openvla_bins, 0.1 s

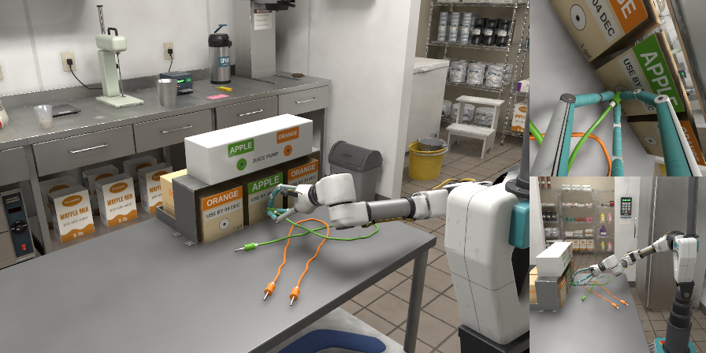R 24 99 1419, -56 23 79, 48 -69 54, 13, tips 0 -14 198, 9 5 197, -14 6 198. Camera 667, -1 -93 -37

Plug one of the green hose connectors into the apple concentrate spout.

128 128 128 128 128 128 0 128 121 131 132 131 130 118 136 134
